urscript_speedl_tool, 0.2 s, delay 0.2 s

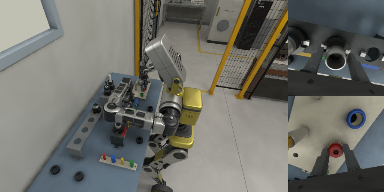R 27 936 1168, 0 100 0, 87 0 48, 32. L -96 831 844, 0 100 0, 23 0 97, 52. Base. Camera 980, 2 66 75, 100 -3 0

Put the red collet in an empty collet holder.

speedl(in_tool([-0.006, -0.008, -0.101, 0.00, 0.00, 0.00]), a=5) # right
rq_move(206) # right
speedl(in_tool([0.002, 0.002, -0.115, 0.00, 0.00, -0.04]), a=5) # left
rq_move(83) # left
set_base([0.000, 0.000, 0.00])
